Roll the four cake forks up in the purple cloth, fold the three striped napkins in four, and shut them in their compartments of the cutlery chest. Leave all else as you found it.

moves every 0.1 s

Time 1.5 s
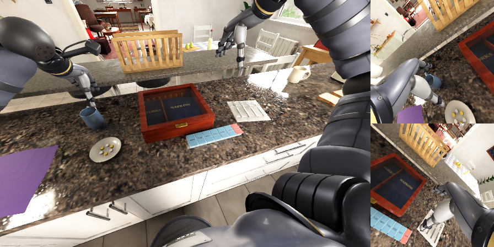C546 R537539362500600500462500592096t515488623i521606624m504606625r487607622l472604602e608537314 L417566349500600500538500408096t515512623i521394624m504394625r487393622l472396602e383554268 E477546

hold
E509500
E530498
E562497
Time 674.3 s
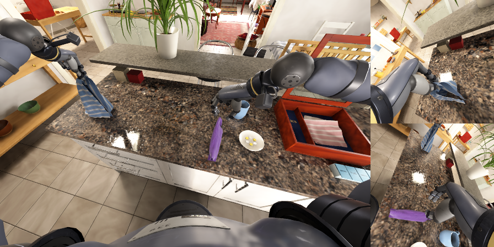C552 R535586328500600500419500559030t515524624i524569625m506569625r490541566l479539559e628538280 L389575378499600509531509405000t513466625i523454624m508450626r490457556l478458551e373551276 E494552

L514478490502504501500
L514478490502504501500
L516480490502504500500
L519484490501504500500
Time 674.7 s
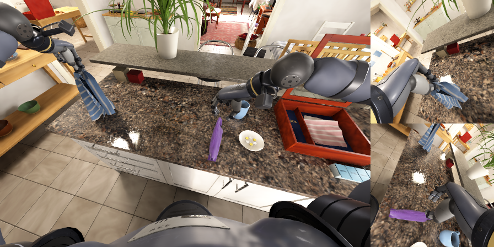C552 R535586328500600500419500559030t515524624i524569625m506569625r490541566l479539559e628538280 L396566373498599512525512404000t513466625i523454624m508450626r490457556l478458551e372549274 E494552

L522487491501504500500
L525490492500504500500
L526493493500504500500
L526494493500504500500
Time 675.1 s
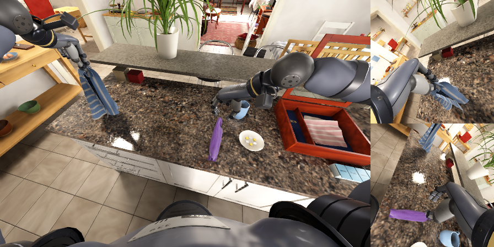C552 R535586328500600500419500559030t515524624i524569625m506569625r490541566l479539559e628538280 L406561370499599513519513403000t513466625i523454624m508450626r490457556l478458551e373547275 E494552

L526494493500504500500e503495504
L526494493499504500500e504493505
L526494493499504500500
L526493493500504500500
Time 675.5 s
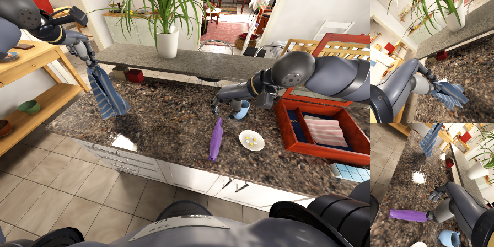C552 R535585328500600500419500559030t515524624i524569625m506569625r490541566l479539559e628537280 L417558367499599513514513402000t513466625i523454624m508450626r490457556l478458551e375544278 E494552

L526493493500504500500
L526494493500504500500
L525494493500504500500
L525494493500504500500
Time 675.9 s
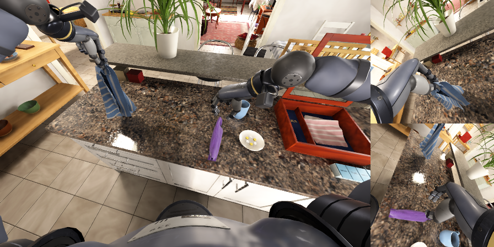C552 R535585328500600500419500559030t515524624i524569625m506569625r490541566l479539559e628537280 L428555363500599513508513401000t513466625i523454624m508450626r490457556l478458551e377543281 E494552

L526494493500504500500
L526494493500504500500
L526493493500504500500
L526493493500505500500e509492509
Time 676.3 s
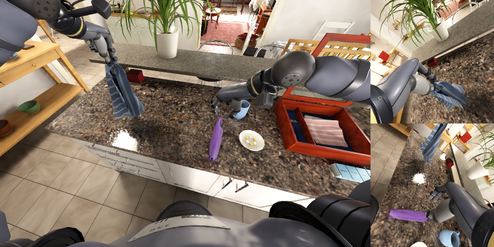C552 R535585328500600500419500559030t515524624i524569625m506569625r490541566l479539559e628538280 L440552360500599513502513401000t513466625i523454624m508450626r490457556l478458551e381541285 E494552

L526494492500504500500e509490508
L525494492500504500500
L520495494500503500500
L514497497500502500500
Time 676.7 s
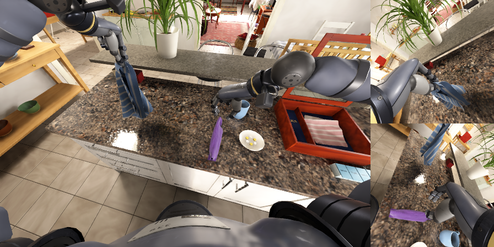C552 R535585328500600500419500559030t515524624i524569625m506569625r490541566l479539559e627538280 L450550357501599513496513401000t513466625i523454624m508450626r490457556l478458551e384538289 E494552

L507498498
L502499499500501500500
hold
hold
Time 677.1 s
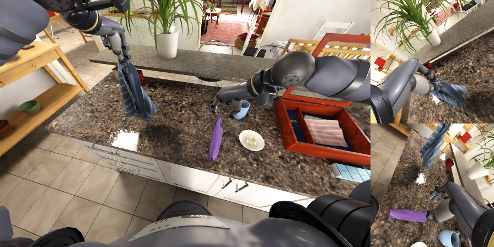C552 R535585328500600500419500559030t515524624i524569625m506569625r490541566l479539559e628538280 L452550357501599513495513401000t513466625i523454624m508450626r490457556l478458551e385538289 E494552

hold
hold
hold
hold
